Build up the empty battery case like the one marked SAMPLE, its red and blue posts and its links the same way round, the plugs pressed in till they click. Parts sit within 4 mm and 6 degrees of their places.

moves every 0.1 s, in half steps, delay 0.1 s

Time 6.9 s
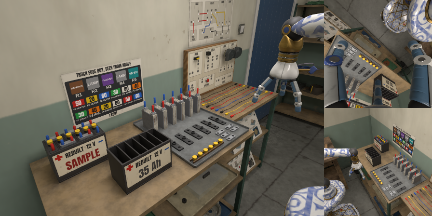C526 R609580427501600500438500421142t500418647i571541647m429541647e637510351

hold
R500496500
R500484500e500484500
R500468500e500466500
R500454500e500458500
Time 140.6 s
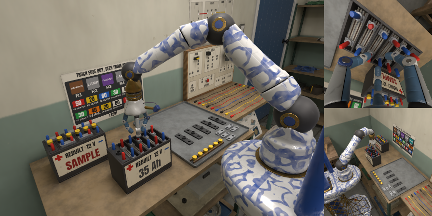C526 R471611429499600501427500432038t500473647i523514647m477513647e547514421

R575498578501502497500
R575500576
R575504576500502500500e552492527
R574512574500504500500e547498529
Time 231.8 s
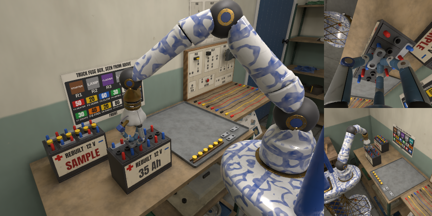C526 R470611413495600508437491577015t500478647i506511643m493511643e544507402

hold
R501500502501500502500
R500500500
hold
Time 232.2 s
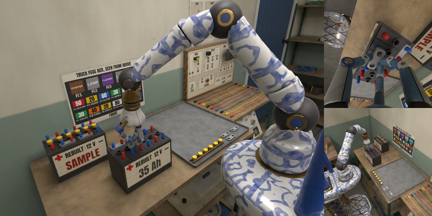C526 R470611413494599508437490577015t500478647i506511643m493511643e543507402

hold
R504500500501500502500
R507500501
R504502500
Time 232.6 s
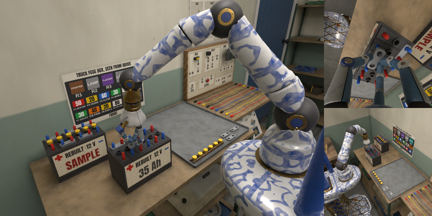C526 R470611412493599509437489577015t500478647i506511643m493511643e544506402

R501506502
R500510500
R500512500
R500514500
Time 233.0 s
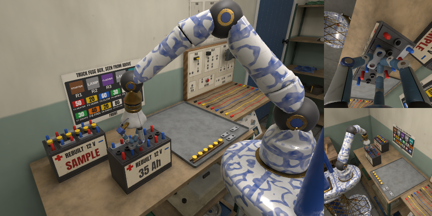C526 R471613413493599509437489577015t500478647i506511643m493511643e543507402

R500514500
R503508501
hold
R500498500
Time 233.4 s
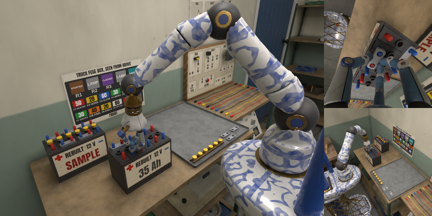C526 R471616413493599509437489577015t500478647i506511643m493511643e542508402

hold
hold
hold
R500512500
R500524500
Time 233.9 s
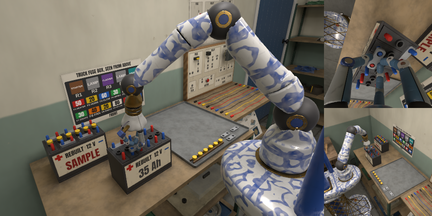C526 R471616413493599509437489577015t500478647i506511643m493511643e542508402

R500524500
R502518499
R502510499
hold
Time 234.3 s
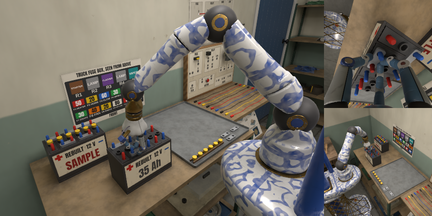C526 R471621412493599509437489577015t500479646i506511643m493511643e540510402

hold
Rt500516493i493492494m507492494
Rt500507497i502497499m498497499
Rt500497500i512503503m488503503
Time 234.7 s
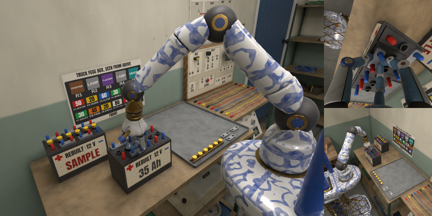C526 R471621412493599508437489577016t500479646i506512643m493512643e540510402

Rt500493501i516505504m484505504
Rt500492501i517505504m483505504
Rt500493500i514501502m486501502
Rt500494501i506499501m494499501
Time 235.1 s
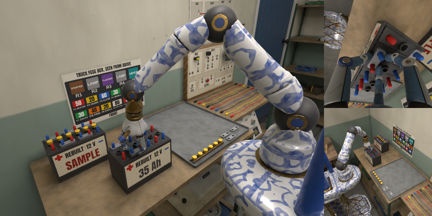C526 R471621413493599509437489577034t500476646i519515646m480515646e540510402

Rt500494501i501498500m499498500
R500492500t500494502m502499500
R500478500499500498500t500493502
R500462500493500494500t500498501
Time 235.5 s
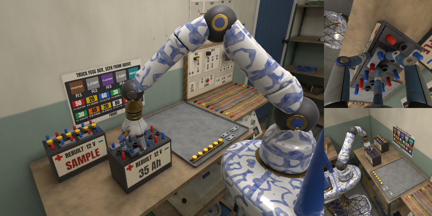C526 R471620413493599509437489577042t500470647i525514647m475514647e540510402

R499456503486500489500t500502500
R499464503486500489500t500504500
hold
R500496500
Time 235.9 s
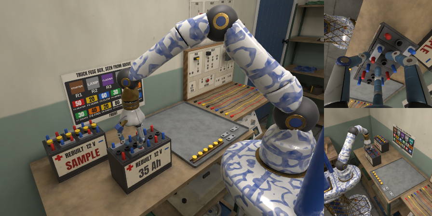C526 R471612413500600501436499577041t500471647i525514647m476514647e542509405

hold
hold
R523496516t500498500i501501500m499501500
R549494535
R572494551
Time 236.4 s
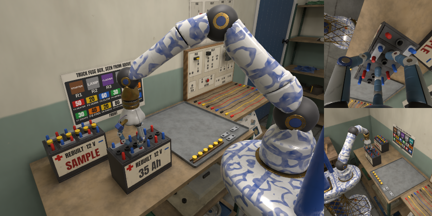C526 R472612414500600501436499577040t500472647i525514647m476514647e543509406

R585496560
R588498563
R591500564
R588500563
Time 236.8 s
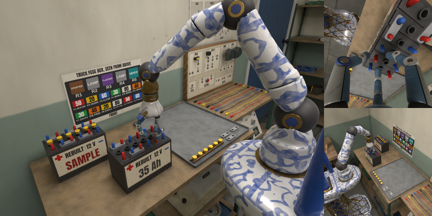C526 R490611426499600500436499577043t500470647i526515647m475515647e555501409

R588500563
R588506563
R586516562e541492521
R583528561
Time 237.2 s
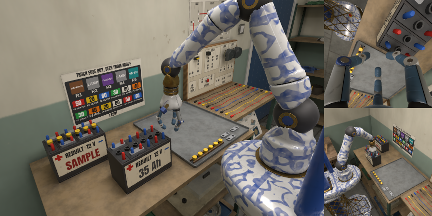C526 R510611440499600500436499577043t500470647i526515647m475515647e566497411

R585536560
R581542557
R581546557
R581548557
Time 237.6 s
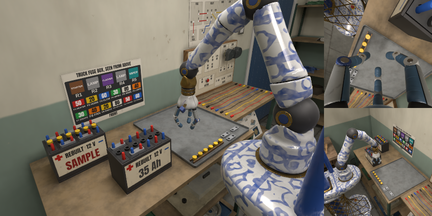C526 R528619452499600500436500577043t500470647i526515647m475515647e572498417

R580548558502500499500
R579548556
R581548555
R579546556
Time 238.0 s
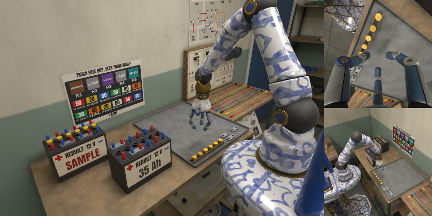C526 R546630465500600500436500577043t500470647i526515647m475515647e577502427

R579546556
R579548556502500499500
R579548556
R581548555
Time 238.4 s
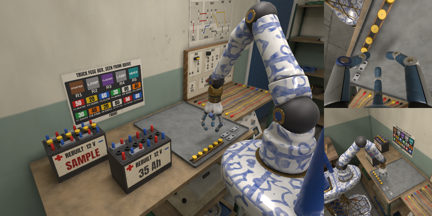C526 R563640477500600500436500577043t500470647i526515647m475515647e585510438

R578546554
R566538547
R549530535
R526516519
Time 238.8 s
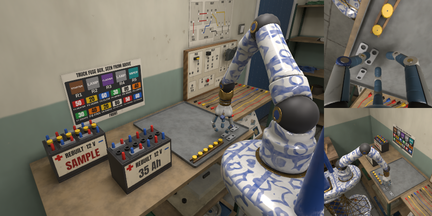C526 R580650489500600500436500577043t500470647i526515647m475515647e594519448

hold
hold
hold
R500498500500482500500t500504500i497498500m503498500
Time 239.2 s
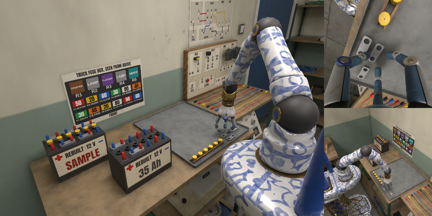C526 R583653491500600500436500577043t500470647i526515647m475515647e596521449

R497498499500462500500t500507500i495497500m505497500
R497498499502448499500e522504501
R499500498502440499500t500503499i497498499m503498499
R499498498500436500500t500508497i491495496m509494496
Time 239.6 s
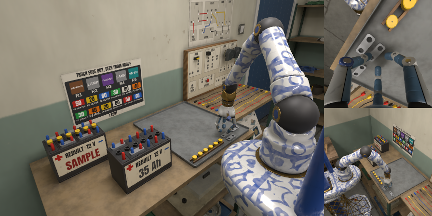C526 R583652491500600500423500563035t500475647i523513647m478513647e599521449

R497498499500434500500t500500499i499499500m501499500
R497498499500434500500i500500501
R498500496500438500500
R497500499500448500500t500499501
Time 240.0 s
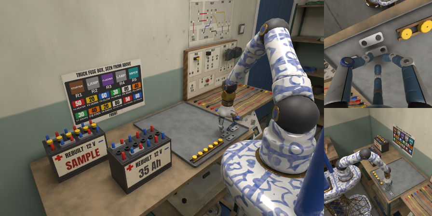C526 R582652491500600500401500513026t500479646i518511646m482510646e604522449

R497498499500460500500
R500498500500480500500
R500500500500494500500
hold
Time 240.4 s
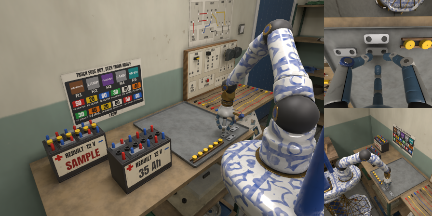C526 R582652490500600500401500483029t500478647i519511647m481511647e607523450

hold
R503516501500500500500
R505530502500498500500
R505530502
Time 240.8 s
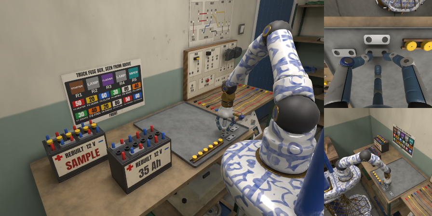C526 R582654490500600500402500483029t500478647i519511647m481511647e606524450

R501522502
R495510504
R492504510
R491500513t500499500
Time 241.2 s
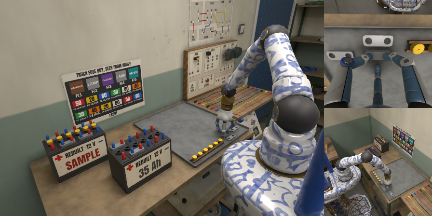C526 R582658491500600500402500482028t500478647i519511647m481511647e606528453

R491500513
R493498508
R496494502i501501500
R500486500
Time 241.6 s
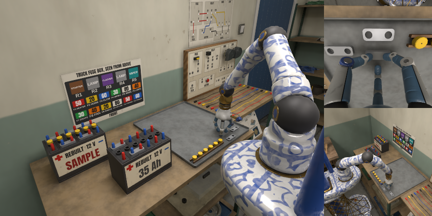C526 R580658494500600500402500482029t500477646i519511647m481511647e605529454

R500480500
R500486500
hold
hold
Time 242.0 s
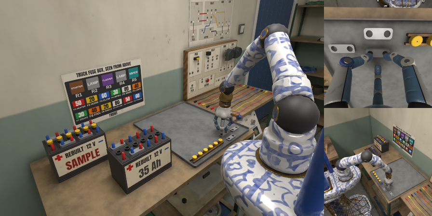C526 R580655494500600500402500482030t500477647i520511647m481511647e605527452

R502498499500518500500t500497500i502501500m497502500
R501496497500538500500t500494500i505503500m494504500
R501494497500552500500
R501494497500560500500
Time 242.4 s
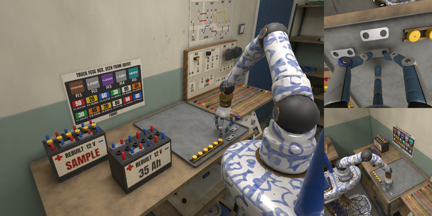C526 R580655493500600500400500501037t500473647i523513647m477513647e604526452

R500492496498566501500
R500494496498566501500
R501494497500564500500
R502494499500562500500
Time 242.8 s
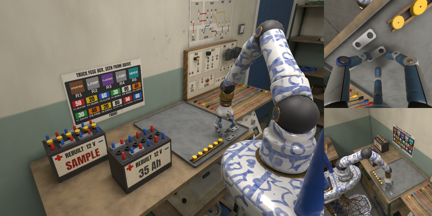C526 R581653493500600500412500548042t500471647i525514647m475515647e599524451

R501494497500554500500
R501496497500540500500
R500496500500522500500
R500498500
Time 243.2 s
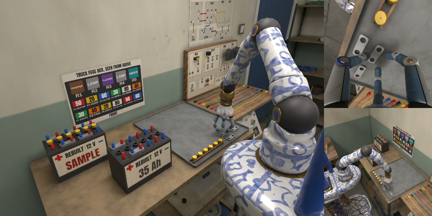C526 R581652492500600501435500576042t500471647i525514647m475515647e595522449

hold
hold
R502516499
R504532500498498501500
R504534500
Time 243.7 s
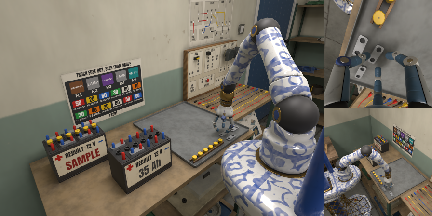C526 R581653492500600500436500577042t500471647i525514647m475515647e595522450

R502528499
R499516498
hold
hold
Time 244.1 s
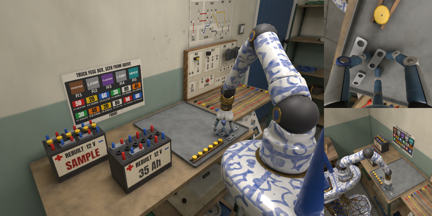C526 R581659492500600500435500576042t500471647i525515647m475514646e595527453

Rt500505500i495497500m504498500
Rt500511500i490494500m509495500
Rt500512500i490494500m510494500
Rt500506500i492495500m510494500
